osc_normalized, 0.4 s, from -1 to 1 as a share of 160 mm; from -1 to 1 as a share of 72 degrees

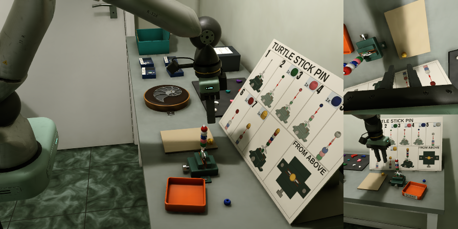R 599 -95 987, 11 -4 -99, 20 98 -2, 28. Camera 375 -838 1436, 14 85 -50, 99 -16 0

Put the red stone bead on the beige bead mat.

[-0.162, -0.359, 0.393, -0.037, -0.163, -0.080, 0.49]
